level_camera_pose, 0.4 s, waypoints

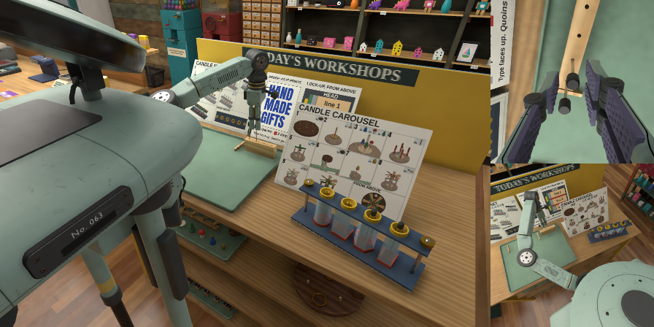R 37 510 1038, 0 100 0, -31 0 -95, 28. Base. Camera 652, -1 56 83, 100 2 0
R509627509500600500469500405028 B500500500

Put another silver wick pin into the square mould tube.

R509627509500600500469500405000
